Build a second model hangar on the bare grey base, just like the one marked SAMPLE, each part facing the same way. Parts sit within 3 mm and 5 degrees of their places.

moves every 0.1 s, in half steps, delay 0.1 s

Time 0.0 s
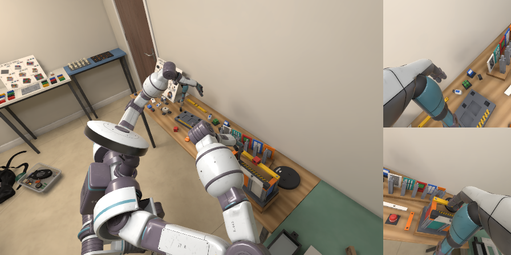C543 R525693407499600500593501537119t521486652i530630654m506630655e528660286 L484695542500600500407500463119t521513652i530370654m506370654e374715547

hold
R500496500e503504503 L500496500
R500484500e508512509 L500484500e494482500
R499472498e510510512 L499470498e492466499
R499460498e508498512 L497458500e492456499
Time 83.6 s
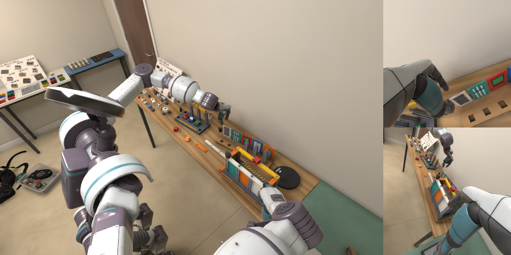C543 R551679327500600500512500599119t521486652i530630654m506630654e462609237 L537715494501600503439503421018t521469653i523415655m509445593e417642530

L572494414e586500441
L569500413500498500500e582506438
L572498414e583506431
L572500416e576506430
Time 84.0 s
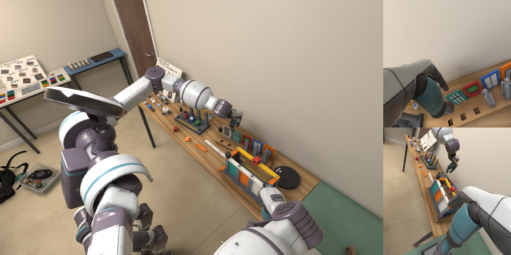C543 R551679327500600500512500599119t521486652i530630654m506630654e462609237 L554714473501600504440503420018t521469653i523415655m509445593e441642513

L563516424501498497500e567514434
L552532438e557520440
L532548462
L514548483
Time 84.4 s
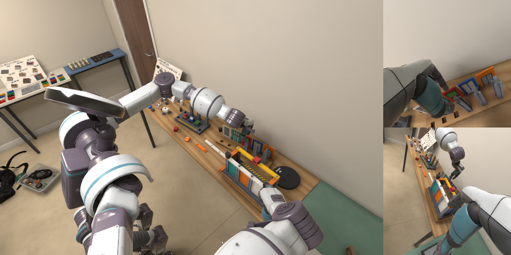C543 R551679327500600500512500599119t521486652i530630654m506630654e462609236 L565720460501600504440504420018t521469653i523415655m509445593e453646500

L503534497
hold
hold
hold
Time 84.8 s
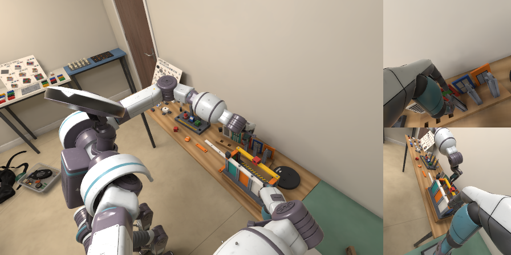C543 R551679328500600500512500599119t521486652i530630654m506630654e462609236 L566724459502600504440504420018t521469653i523415655m509445593e454649499

hold
hold
L501514502
L499528503
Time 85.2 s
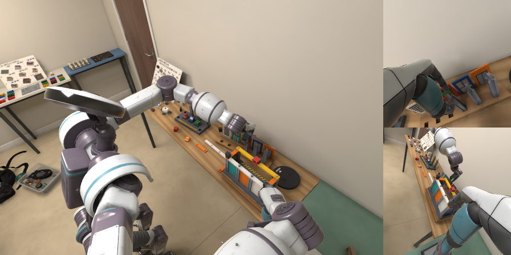C543 R551679327500600500512500599119t521486652i530630654m506630654e462609236 L566724459502600504440505420018t521469653i523415655m509445593e454649500

L500536500
L500532500
L499520498
Le500496500
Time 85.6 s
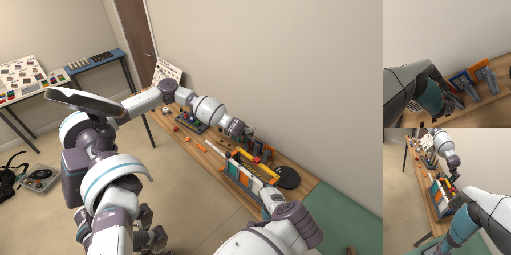C543 R551679327500600500512500599119t521486652i530630654m506630654e462609236 L566731459502600504440504420018t521469653i523415655m509445593e454654499

hold
L500498500
hold
hold
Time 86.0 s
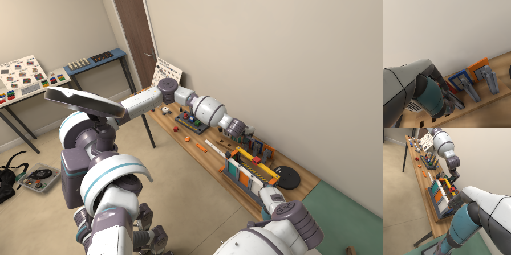C543 R551679327500600500512500599119t521486652i530630654m506630654e462609236 L566731459502600504440505420018t521469653i523415655m509445593e454653499

Lt500496500i500505500
Lt500495500i501507500
Lt500495500i501507500
Lt500496500i501507500
Lt500496500i501506500
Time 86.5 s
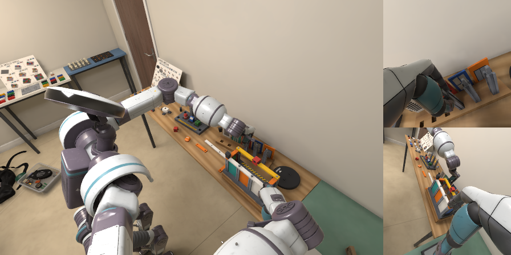C543 R551679327500600500512500599119t521486652i530630654m506630654e462609236 L566731459502600504440505420011t521464653i523421655m509445593e454653499

Lt500496500i501506500
Lt500500499i500502499
Lt500496499i500506498m500500499
Lt501491498i501510497m500501496
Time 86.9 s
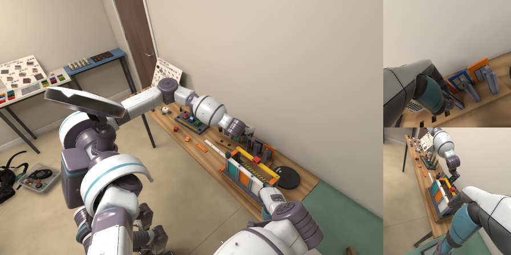C543 R551679327500600500512500599119t521486652i530630654m506630654e462609236 L566731459502600504440505420007t521463653i524426655m509445593e454653499

Lt501487497i502512496
L500486500t501488497m500500496
L500460500t501488497m500500496
L497436503m500500496
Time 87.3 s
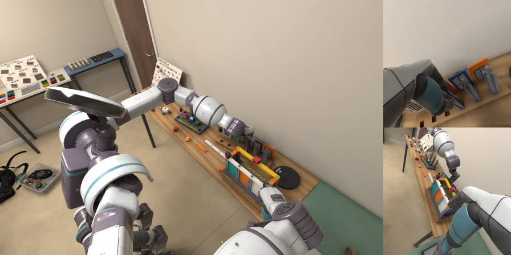C543 R551679327500600500512500599119t521486652i530630654m506630654e462609236 L566729459502600504440505420005t521462653i524427655m509446588e454651499

L491424508i502512497m500500496e488454512
L482420519e478448520
L472420532m500500496e466452532
L461432545e454462544
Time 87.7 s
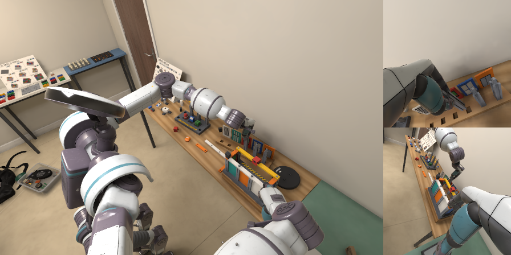C543 R551679327500600500512500599119t521486652i530630654m506630654e462609236 L564715461502600504440505420005t521461653i524427655m509446584e451644502

L448448560501502502500m500500497e443466553
L438460573m500499498e432474560
L432472580e423482564
L431478582498502501500e415488565
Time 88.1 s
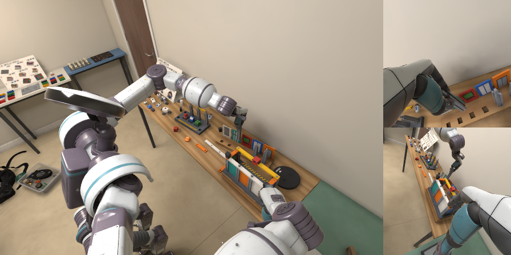C543 R551679327500600500512500599119t521486652i530630654m506630654e462609236 L553703473502600505440505420005t521461653i524427655m509445580e439637513

L429482583e414488559
L429480583e411492556
L431478582e409488551
L429488581e413496545
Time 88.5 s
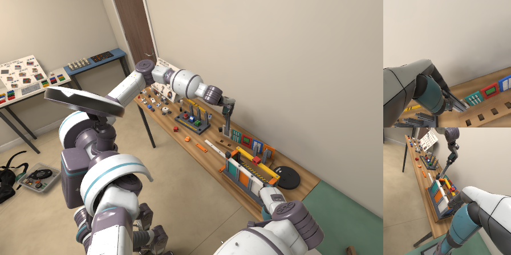C543 R551679327500600500512500599119t521486652i530630654m506630654e462609236 L536698493503600504439505421005t521461653i524428655m509445580e416634529

L431478582e409492542
L430482581499502503500e408496538
L430482581t502492498i501508497m500499499e406498534
L432474584500502500500t502490498i501509497e404498529
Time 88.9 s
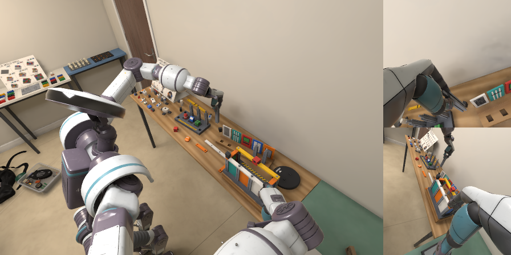C543 R551679327500600500512500599119t521486652i530630654m506630654e462609236 L521694511502600504438504422005t521461653i524428655m509445579e395633537

L429482583t502489497i501510497e402504525
L431482582t501492498i501507498e407506521
L430480581t501491498i501508498e408502514
L430482581t502490498i502510497e409502511
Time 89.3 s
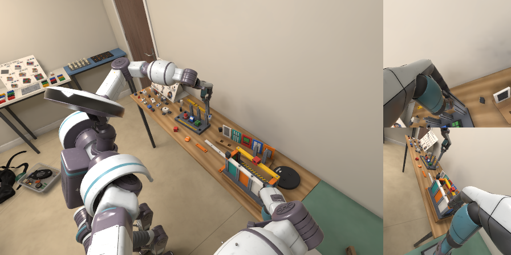C543 R551679327500600500512500599119t521486652i530630654m506630654e462609236 L506690528502600504438504422006t521461653i524427655m509444579e375634542

L431482582t501491498i501509497e412506508
L431478582500502500500i502510497e415510504
L429484583t502489497i502511497e416514502
L431480582t502488496i502512496e419510498
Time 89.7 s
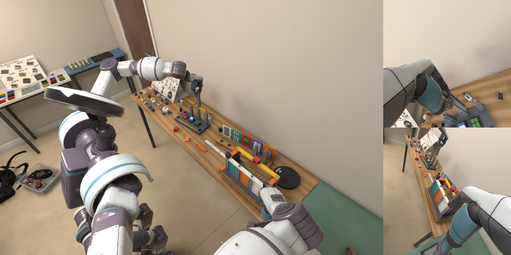C543 R551679327500600500512500599119t521486652i530630654m506630654e462609236 L493686544502600504437504422006t521461653i524427655m509444579e361635543

L431480582e421506495
L431484582500502500500e425512493
L432492580t502488497e429514492
L435510576e440516491
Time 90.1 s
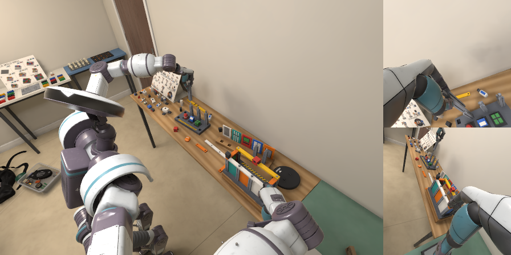C543 R551679327500600500512500599119t521486652i530630654m506630654e462609236 L476682564502600504436504423005t521461653i524428655m509444579e340638542

L443534569
L455560552
L471576534
L486586517
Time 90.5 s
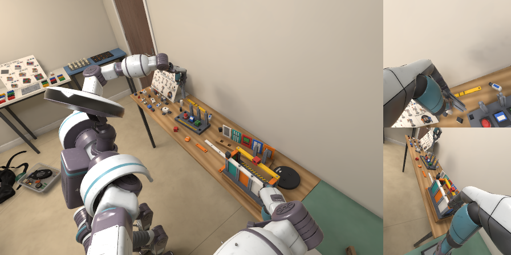C543 R551679327500600500512500599119t521486652i530630654m506630654e462609236 L465691577502600503436504423005t521461653i524428655m509444579e331644541

L494590507t502492498i501507498e491520500
L498590501t501495499i500504499e498518501
L500590500t501493499i500505499m500501501e505518502
L500586500t501494499
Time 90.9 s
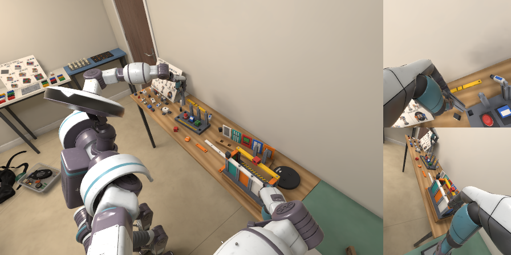C543 R551679327500600500512500599119t521486652i530630654m506630654e462609236 L464708579501600504436504423006t522462653i524427655m509444579e331647541

L500570500i501506498m500501502
L497550499
L500520500
hold
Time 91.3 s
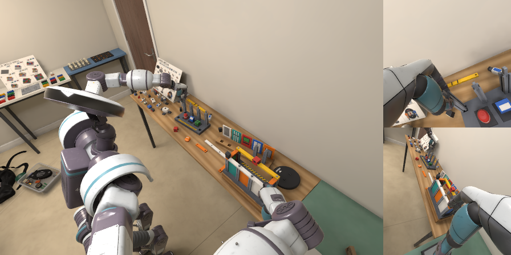C543 R551679328500600500512500599119t521486652i530630654m506630654e462609236 L464723579501600504436504423005t522461653i524427655m509445580e332651541

Lm500500501
hold
hold
L500504500500502500500
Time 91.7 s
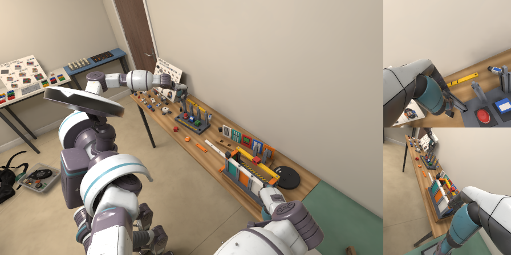C543 R551679327500600500512500599119t521486652i530630654m506630654e462609236 L464724579502600504436504423005t522461653i524427655m509445581e332651541

L501506497500504500500
L499508498
L500506500
L500508500
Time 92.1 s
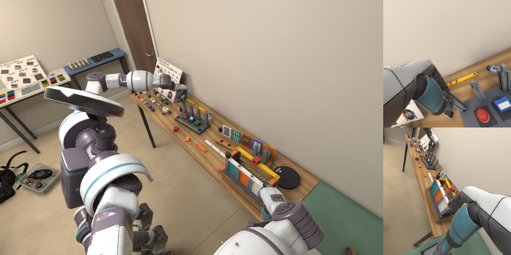C543 R551679327500600500512500599119t521486652i530630654m506630654e462609236 L464725579502600504435504424005t522461653i524427655m509445581e332652541

L500510500
L500508500
hold
L500500500
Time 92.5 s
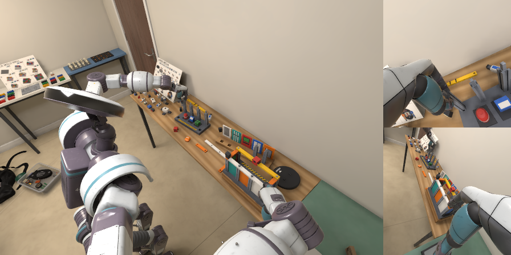C543 R551679327500600500512500599119t521486652i530630654m506630654e462609236 L464727579502600504435504424005t522461653i524427655m509445581e332652541

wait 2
L498508501
L499514503497500499500
L499518503
L499514503
